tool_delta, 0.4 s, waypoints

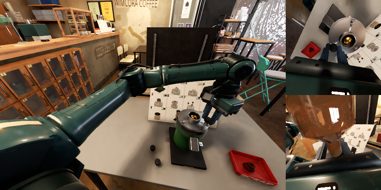R 479 215 161, -78 -1 63, 63 0 78, 42. L 261 307 278, 0 100 0, -28 0 96, 24. Base. Head 29 35. Camera 528, 0 57 82, 100 0 0

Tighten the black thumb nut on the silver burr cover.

R501500500499500500490 L499500499500500477515 B500500500 E496496
